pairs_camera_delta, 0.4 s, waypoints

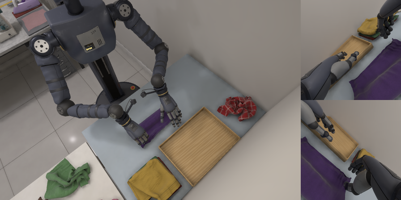R -46 200 989, 18 55 82, 75 46 -47, 36, tips 15 22 124, 21 72 126, 4 72 125, -12 72 122, -28 74 109. L 102 86 1037, 14 57 81, -47 -68 56, 37, tips 72 -85 87, 26 -135 105, 4 -139 116, -16 -129 112, -36 -106 100. Base. Camera 1835, -8 -48 -88

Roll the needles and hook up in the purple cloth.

R: position x=+0 y=+0 z=+0 grip=+1 thumb thumb_x=+0 thumb_y=-1 thumb_z=+0 index index_x=+0 index_y=+0 index_z=+0 middle middle_x=+0 middle_y=+0 middle_z=+0 ring ring_x=+0 ring_y=+0 ring_z=+0 little little_x=+0 little_y=+0 little_z=+0 | L: position x=+0 y=+0 z=+0 grip=-7 thumb thumb_x=-17 thumb_y=-19 thumb_z=-12 index index_x=+1 index_y=-8 index_z=-8 middle middle_x=+1 middle_y=-15 middle_z=-14 ring ring_x=-1 ring_y=-15 ring_z=-15 little little_x=-3 little_y=-16 little_z=-14 | base forward=+0 left=+0 turn_left=+0.0
